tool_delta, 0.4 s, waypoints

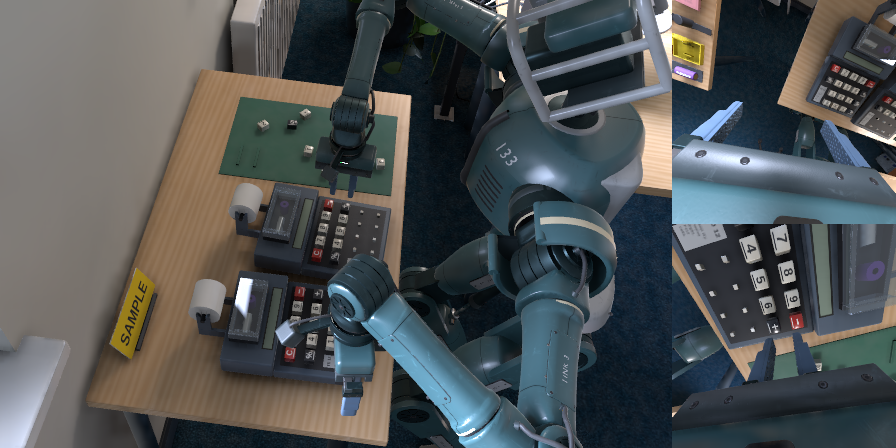R 87 1094 934, 0 100 0, -98 0 18, 25. L 76 897 441, 0 100 0, -4 0 100, 110. Base. Camera 1963, 5 79 61, 100 -7 0

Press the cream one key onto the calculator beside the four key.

R373584510500500504500 L500501500 B500500500
